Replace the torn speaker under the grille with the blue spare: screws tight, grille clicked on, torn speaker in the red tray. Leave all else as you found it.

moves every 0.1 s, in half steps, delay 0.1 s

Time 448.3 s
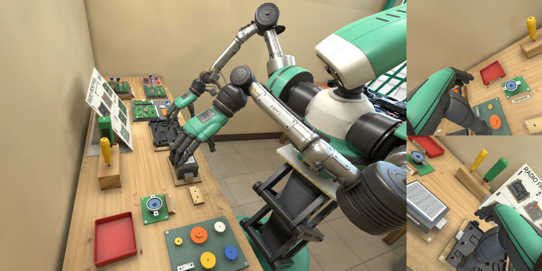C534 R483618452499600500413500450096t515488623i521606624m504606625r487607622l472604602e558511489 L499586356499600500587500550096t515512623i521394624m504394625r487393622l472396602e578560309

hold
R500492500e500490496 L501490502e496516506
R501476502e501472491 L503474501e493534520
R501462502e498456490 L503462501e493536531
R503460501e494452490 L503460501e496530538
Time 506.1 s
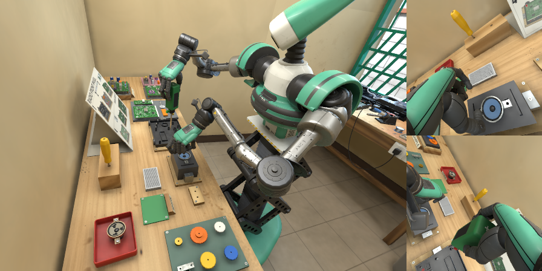C534 R470587449500600500443500418036t515519624i523570625m505570625r490543556l478542551e505580539 L487631408501600500586500550026t516482608i516425608m506456574r490459565l479461559e557595352

L462500407500504500500t501491500i500505500e530474457
L463500409500504500500i501505500
L463500409500504500500t501496500
L463500409500504500500t500501499i501506498m500500499
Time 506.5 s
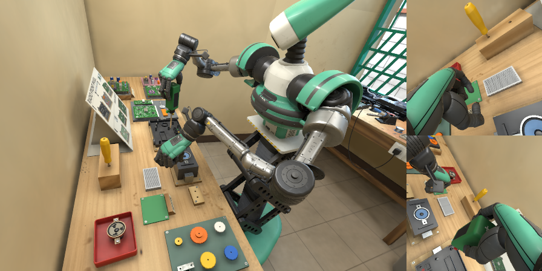C534 R470587449500600500443500418036t515519624i523570625m505570625r490543556l478542551e505580539 L478631388500600500588500547011t517471607i517434608m506456574r490459565l479461559e564590343

L460498408501506502500t500503500i500501500m500500501
L460500408501506502500t500499500
L463500409500504500500t501493497i501507497m500500499r500500499l500499499
L464500411500504500500t500499500i499500500m500500499r500501501l500500501e503482490
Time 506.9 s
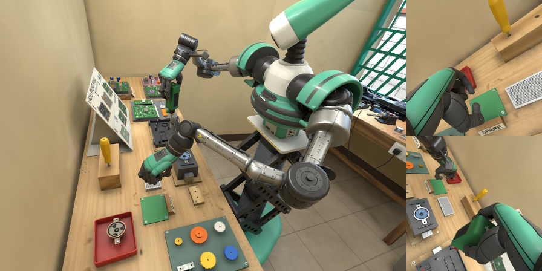C534 R470587449500600500443500418036t515519624i523570625m505570625r490543556l478542551e505580539 L470631368500600500590500543010t517472606i518437607m506456574r490459565l479461559e567587338

L463500409501504502500t500500501m499500500l500500501e497482493
L463506409499504503500i499496502m500500501r500500501e493488499
L464516413498504501500
L466526423500504500500
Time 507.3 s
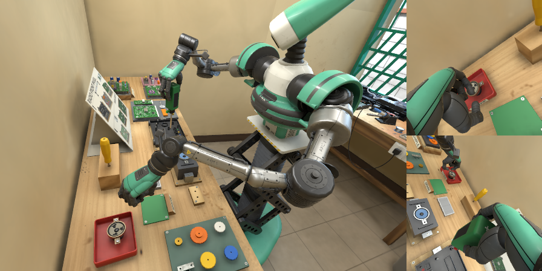C534 R470587449500600500443500418036t515519624i523570625m505570625r490543556l478542551e505580539 L461631348500600500591499541007t518469607i518438608m506456574r490460566l478461560e567584337

L471538434
L475546443
L478548451499500503500
L486540465
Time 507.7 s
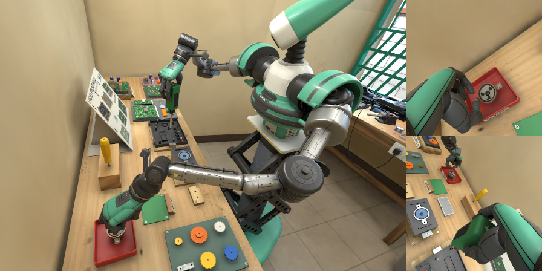C534 R470587449500600500443500418036t515519624i523570625m505570625r490543556l478542551e505580539 L455639332501600501592499539007t518469607i518437608m506457574r490460566l478461560e562584341

L491526478
L496512491
hold
hold
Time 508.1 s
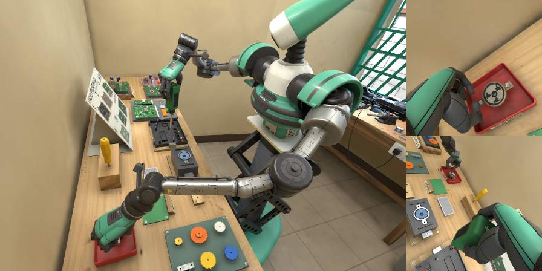C534 R470587449500600500443500418036t515519624i523570625m505570625r490543556l478542551e505580539 L452645326500600500592500539007t518469607i518437608m506457574r490460566l478461560e558585344

L503514501
L503524501500498500500
L503524501
L500516500
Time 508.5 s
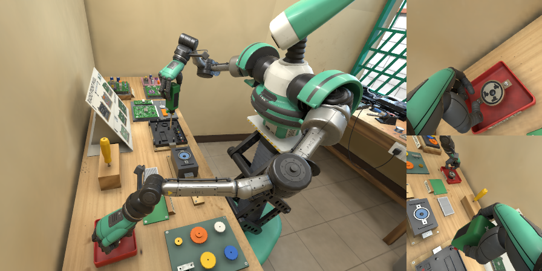C534 R470587449500600500443500418036t515519624i523570625m505570625r490543556l478542551e505580539 L453648326500600500592500540007t518469607i518437608m506457574r490460566l478461560e558587345

L500510500
L501508502
hold
Rt501537487m501482492
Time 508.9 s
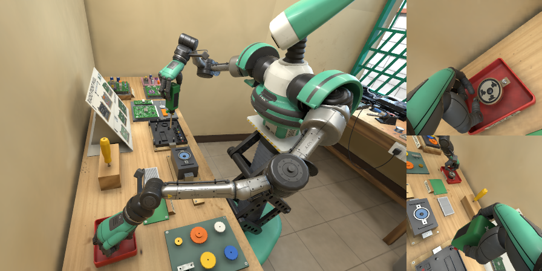C534 R470587449500600500443500418036t515519624i523570625m505570625r490543556l478542551e505580539 L453651326500600500592500540007t518469607i518437608m506457574r490460566l478461560e558588345

hold
hold
Lt500495500i501505500
Rt505537488m498482493
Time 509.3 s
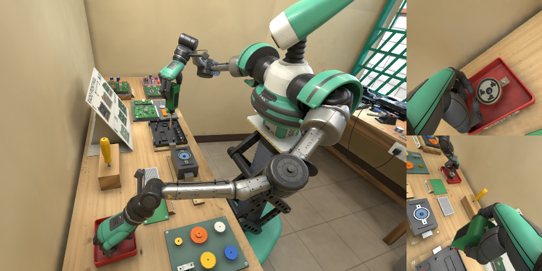C534 R470587449500600500443500418036t513519624i523570625m508570625r490543556l478542551e505580539 L453651326500600500592500540007t518469607i518437608m506457574r490460566l478461560e558588346

Li501505500
Lt500499500
Lt500501499i500502499m500500499r500500499l501500499
Lm500500497r500500497l501500497
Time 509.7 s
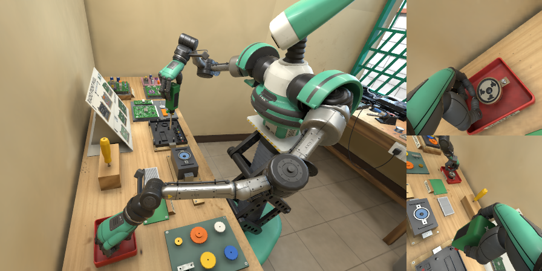C534 R470587449500600500443500418036t513519624i523570625m507570625r490543556l478542551e505580539 L453651326500600500592500540000t518464607i519442608m506457574r490460566l478461560e558588346

Lt500499499i500503499
Lm500500497r500500497l500500497
Rt506537487m499482492 Lt500498501i500501501m500500503r500500502l500500502
Lt500499500i500501500m500500503
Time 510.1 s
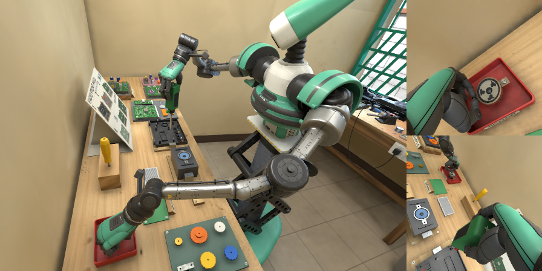C534 R470587449500600500443500418036t513519624i523570625m507570625r490543556l478542551e505580539 L453651326500600500592500540000t518465606i519445607m506456571r490460563l479461557e558588346

Lt500498499m499500500r500500501l500499500
Lt500498499i500503499m500500497r500499498
Lm500500497r500500497l500500497
Lm500500497r500500497l500500498
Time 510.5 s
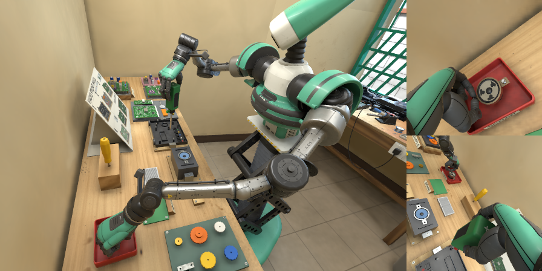C534 R470587449500600500443500418036t515519624i523570625m507570624r490543556l478542551e505580539 L453651326500600500592500540000t518464606i519444608m506457572r490460564l478460558e558588346

L502496499r500499498
L502492499
L500488500
L500484500
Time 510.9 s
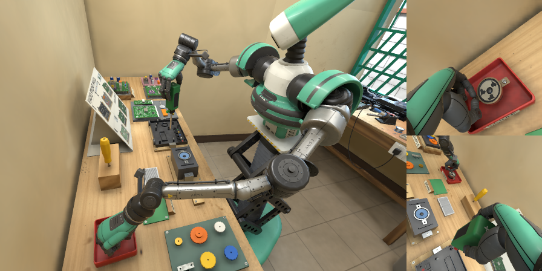C534 R470587449500600500443500418036t515519624i523570625m507570624r490543556l478542551e505580539 L453650326500600500592500540000t517464606i519445608m506456569r490459561l478460556e558587345

L500480500
L500476500
L500478500
hold
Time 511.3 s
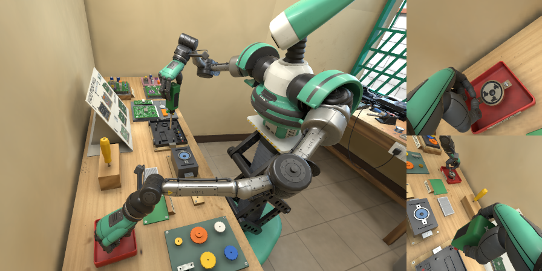C534 R470587449500600500443500418036t515519624i523570625m507570624r490543556l478542551e505580539 L453646326500600500592500540000t517464606i519445608m506457569r490459561l478460556e559586344

L502498499
hold
hold
L507486517
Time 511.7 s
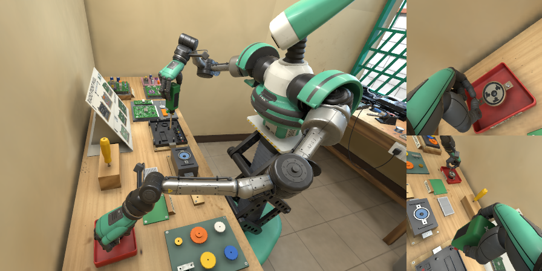C534 R470587449500600500443500418036t515519624i523570625m507570624r490543556l478542551e505580539 L453645326500600500592500540000t517464606i519445608m506457569r490459561l478460556e559586344

L513470536e518490482
Rt506537487 L519458553
L524450568
L528456579
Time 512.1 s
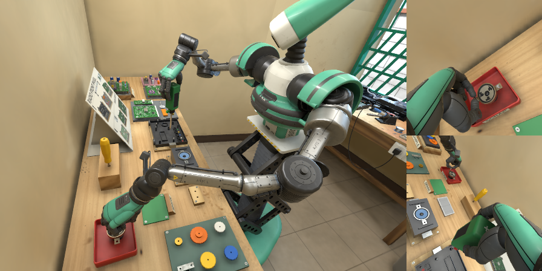C534 R470587449500600500443500418036t516519624i523570625m507569624r490543556l478542551e505580539 L456638335499600500592501540000t517464606i519445608m506457569r490459561l478460556e562584340

L531466587
L532480593
L532490595500502500500
L533496597
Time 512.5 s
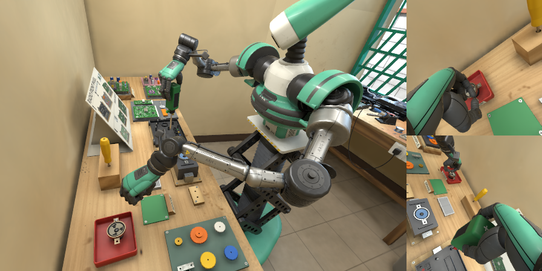C534 R470587449500600500443500418036t518519624i523570625m507569624r490543556l478542551e505580539 L462632354499600500592501540000t517464606i519445608m506457569r490459561l478460556e566585338

Rt502537487m498484493 L533498597500502500500e494508507
L533500597500502500500
L532500595
L532498595500504500500
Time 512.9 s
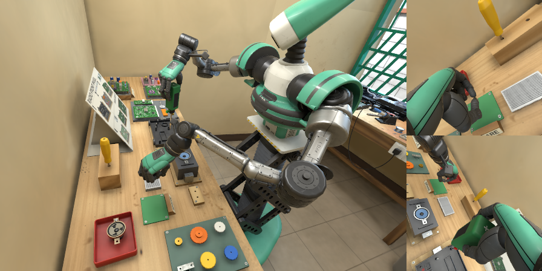C534 R470587449500600500443500418036t517519624i523570625m506569624r490543556l478542551e505580539 L469632375499600499592501538000t517464606i519445608m506457569r490459561l478460556e566587340

L533500597
L533500597
L532498595500502500500e470514532
L532500595e469512534
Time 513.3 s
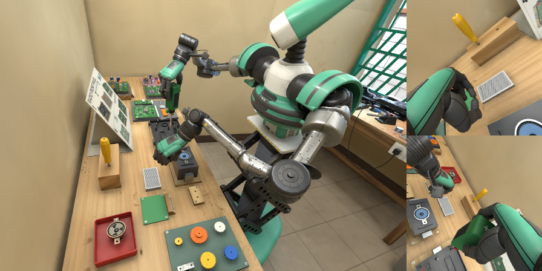C534 R470587449500600500443500418036t517519624i523570625m506569624r490543556l478542551e505580539 L476632397498600499593502537000t517464606i519445608m506457569r490459561l478460556e562592345

L532500595500502500500
L530504589
Rt501537487 L527508577500502500500
L519510557
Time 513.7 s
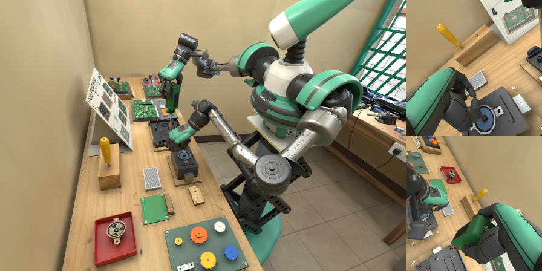C534 R470587449500600500443500418036t517519624i523570625m506569624r490543556l478542551e505580539 L483633417498600499594502535000t517464606i519445608m506457569r490459561l478460556e555595354

L513510536
L507506517
hold
hold
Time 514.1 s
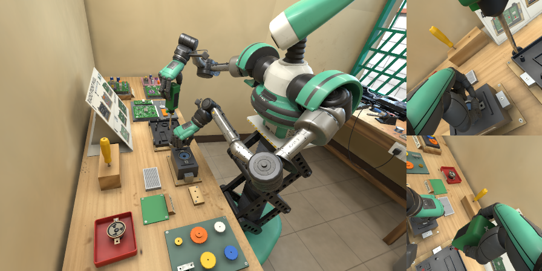C534 R470587449500600500443500418036t515519624i523570625m506570624r490543556l478542551e505580539 L485635423498600499594502535000t517464606i519445608m506457569r490459561l478460556e553598359

hold
hold
hold
L499500498
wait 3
L507504501
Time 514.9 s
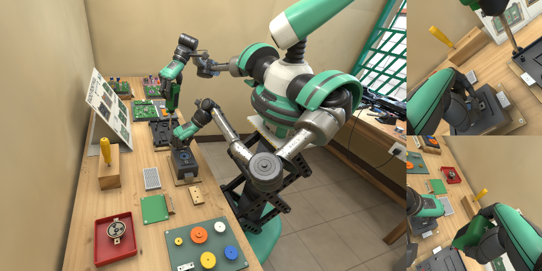C534 R470587449500600500443500418036t515519624i523570625m506570624r490543556l478542551e505580539 L485635423498600499594502535000t517464606i519445608m506457569r490459561l478460556e553598359

L512508502
L512510502
L510508503
L505504502
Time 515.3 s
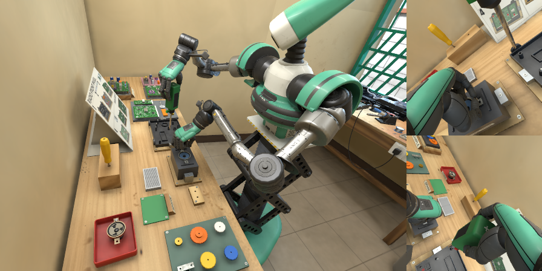C534 R470587449500600500443500418036t515519624i523570625m506570624r490543556l478542551e505580539 L487637423498600499594502535000t517464606i519445608m506457569r490459561l478460556e554599359

hold
L500500500
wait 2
L502500499
L500502500
L500504500
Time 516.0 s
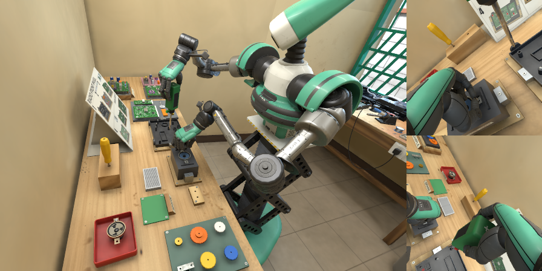C534 R470587449500600500443500418036t515519624i523570625m506570624r490543556l478542551e505580539 L487637424498600499594502535000t517464606i519445608m506457569r490459561l478460556e554599359

L502504499
L501504497
hold
L500502500
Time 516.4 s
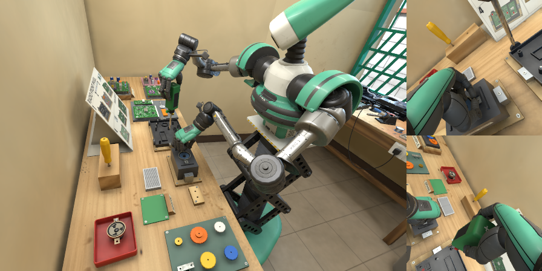C534 R470587449500600500443500418036t515519624i523570625m506570624r490543556l478542551e505580539 L487638423498600499594502535000t517464606i519445608m506457569r490459561l478460556e554600359

L501504502
hold
L502502499
hold
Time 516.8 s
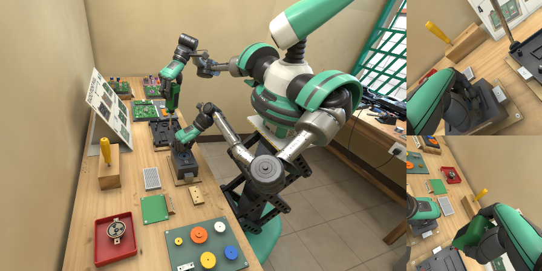C534 R470587449500600500443500418036t515519624i523570625m506570624r490543556l478542551e505580539 L487639424498600499594502535000t517464606i519445608m506457569r490459561l478460556e554600359

hold
hold
Lt500499500i500501499
Lt500499500i500500501
Ri498481494m500484494 Lt500501500i500499500
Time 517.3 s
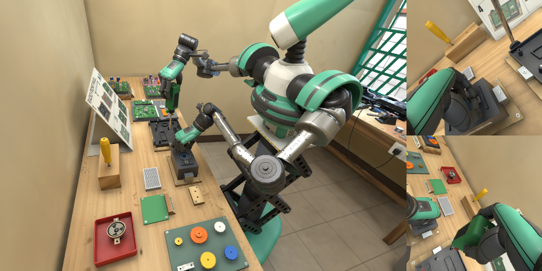C534 R470587449500600500443500418036t515519624i523570625m506570624r490543556l478542551e505580539 L487639423498600499594502535000t517464606i519445608m506457569r490459561l478460556e555600359

Lt500502500i500498500
Lt500504500i499496499
Lt500506500i499493500m500500502r500500502l500500501
Lt500504500i499494500l500500502
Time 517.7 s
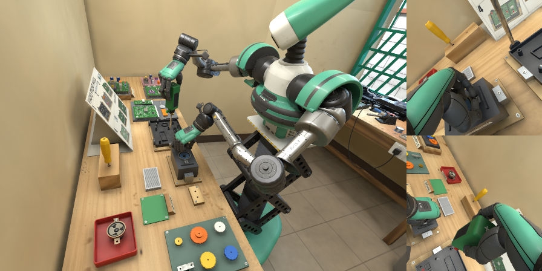C534 R470587449500600500443500418036t515519624i523570625m506570624r490543556l478542551e505580539 L487639423498600499594502535001t517466606i518443608m506457569r490459561l478460556e555600359

Lm500500502r500500502
Lm500500502r500500502l500500502
Lm500500502
L500490500m500500502l501500501
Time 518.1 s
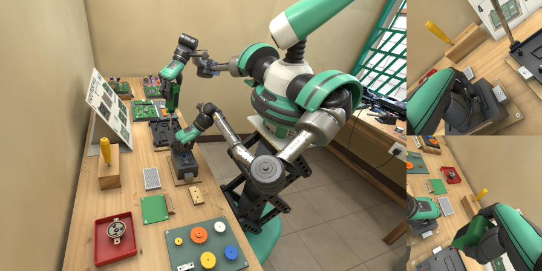C534 R470587449500600500443500418036t515519624i523570625m506570624r490543556l478542551e505580539 L487639423498600499594502535008t517470606i518437608m506457572r490459564l478460558e555600359

L499474498m500500502r500501501e491486495
L493468483l501500501
L481476460r500501501l500501501
L469488439
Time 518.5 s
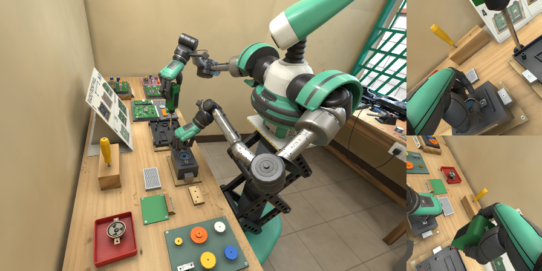C534 R470587449500600500443500418036t515519624i523570625m506570624r490543556l478542551e505580539 L486634421498600499594502535008t517470606i518436608m506457574r490460565l479460559e554598358

L461494421499498498500
L456496414
L455498411500496500500e519478466
L455500411e518478469
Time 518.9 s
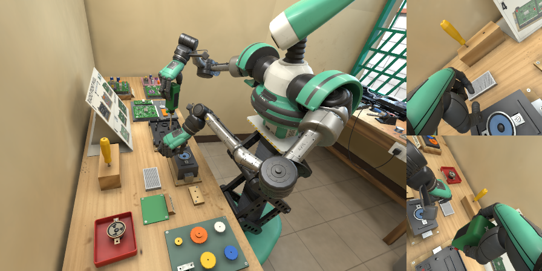C534 R470587449500600500443500418036t515519624i523570625m506570624r490543556l478542551e505580539 L477633404499600499593501536008t517470606i518436608m506457574r490460566l478461560e557594351

L455498412502498499500e515480474
L455498412502498499500e511484478
L455498412e507484484
L455500412500498500500e504486488
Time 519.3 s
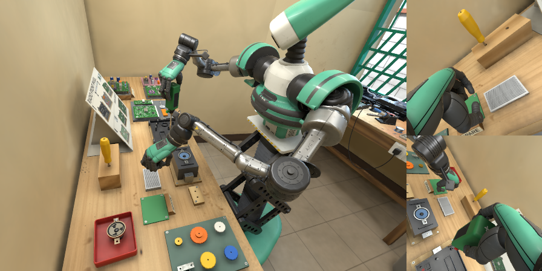C534 R470587449500600500443500418036t515519624i523570625m506570624r490543556l478542551e505580539 L467633384500600500593500538008t517470606i518436608m506457574r490460566l478461560e560590345

Rt504537487 L455496412e499484492
L457502412500498500500e494486496
L455506412500496500500
L458514418
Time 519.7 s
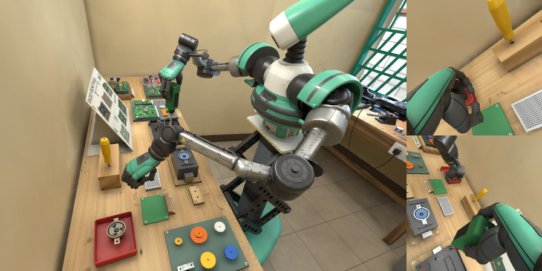C534 R470587449500600500443500418036t515519624i523570625m506570624r490543556l478542551e505580539 L457633364501600500592499539008t517470606i518436608m506457574r490460566l478461560e560586343

L461524427
L466532434
L469540441
L477538453
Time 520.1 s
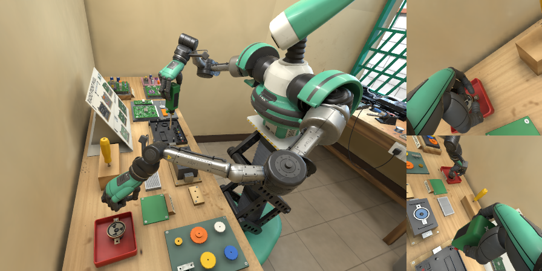C534 R470587449500600500443500418036t515519624i523570625m506570624r490543556l478542551e505580539 L449639348501600500592499540008t517470606i518436608m506457574r490460566l478461560e556585346

L483528470
L491516482
hold
hold
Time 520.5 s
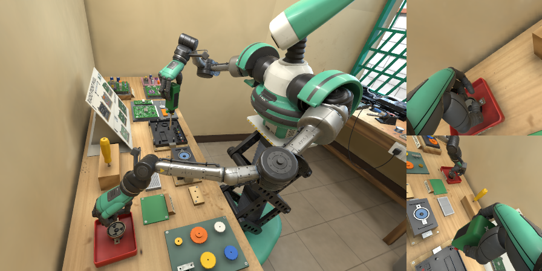C534 R470587449500600500443500418036t515519624i523570625m506570624r490543556l478542551e505580539 L446645342501600500592499540008t517470606i518436608m506457574r490460566l478461560e552586350

hold
hold
L501512502500502500500
L500524500500506500500
L500524500
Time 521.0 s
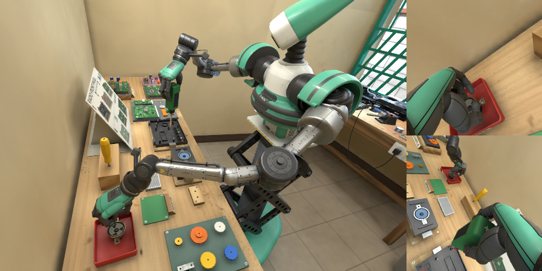C534 R470587449500600500443500418036t515519624i523570625m506570624r490543556l478542551e505580539 L446646342500600500592500539008t517470606i518436608m506457574r490460566l478461560e552586350

L502518499
L502514499500502500500
L503510501
L501504502
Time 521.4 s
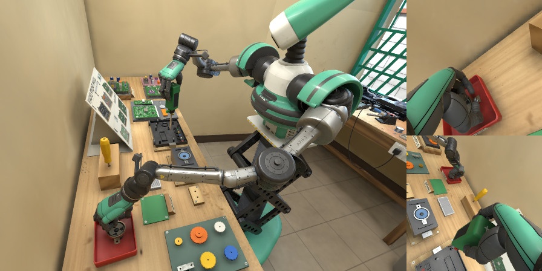C534 R470587449500600500443500418036t515519624i523570625m506570624r490543556l478542551e505580539 L446650342500600500593500537008t517470606i518436608m506457574r490460566l478461560e552588351

hold
hold
Lt500497500i500504499
Lt500495500i501506499
hold
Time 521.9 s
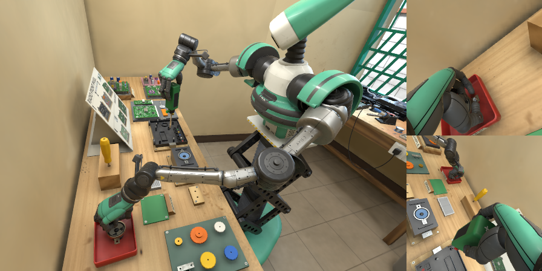C534 R470587449500600500443500418036t515519624i523570625m506570624r490543556l478542551e505580539 L446651342500600500593500537007t517469606i518437608m506457574r490460566l478461560e552588352

Li501505500
Li500505500
Lt500499500i500505500
Lt500498500i500502500
